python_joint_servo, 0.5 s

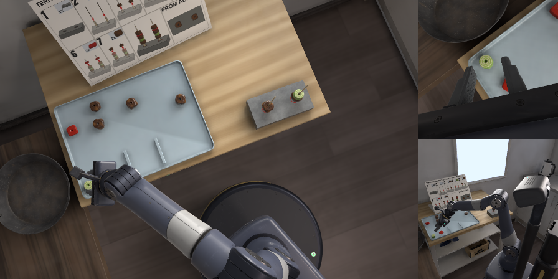R joints -15 26 82 29 42 -50, 579 218 904, 41 45 -79, 74 -67 1, 40. Torso joints 320. Base. Camera 360 -41 1869, 10 -7 -99, -66 -75 -1
arm.servo_j([-0.265, 0.454, 1.438, 0.511, 0.737, -0.870])
arm.gripper.move(0.040)
torso.move(0.320)
base.move(0.000, 0.000, 0.000)

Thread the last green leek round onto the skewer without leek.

arm.servo_j([-0.314, 0.516, 1.379, 0.490, 0.712, -0.821])
